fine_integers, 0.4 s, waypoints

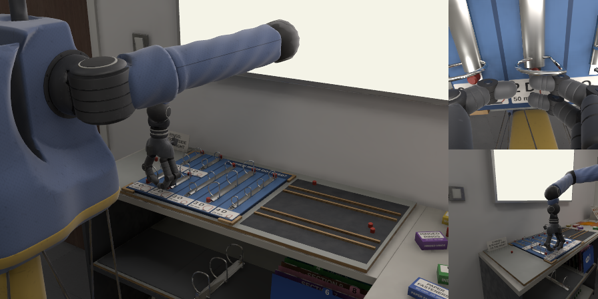R 518 9 817, -6 1 -100, -15 -99 0, 14, tips 0 -20 159, 15 17 155, -15 17 160. Base. Camera -735 -1113 1599, 77 52 -36, 56 -83 -1
51758,852,81725,-31307,2315,893,1446,0,-1998,15885,1517,1650,15539,-1517,1745,16009,0,0,0

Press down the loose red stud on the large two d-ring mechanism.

51758,852,80325,-31234,2274,1047,1668,0,-2040,15934,1517,2024,16469,-1517,1635,15895,27,-14,1
